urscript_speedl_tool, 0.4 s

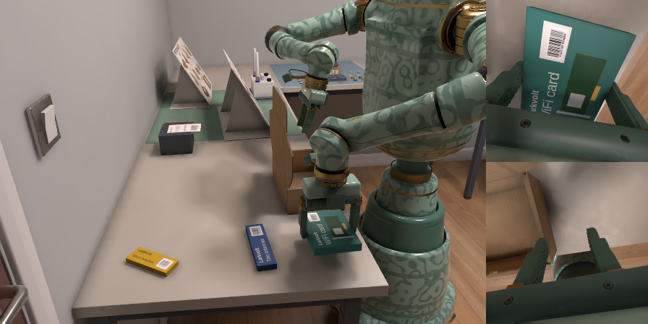R 169 434 1148, -24 97 -2, -11 0 99, 50. L 167 513 721, 1 100 0, 99 -1 11, 99. Base. Camera 1370, -2 43 90, 100 4 0

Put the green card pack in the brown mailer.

speedl(in_tool([0.000, 0.000, 0.000, 0.00, 0.00, 0.00]), a=5) # right
rq_move(139) # right
speedl(in_tool([0.126, 0.092, -0.156, 0.01, 0.00, 0.01]), a=5) # left
rq_move(31) # left
set_base([0.000, 0.000, 0.000])
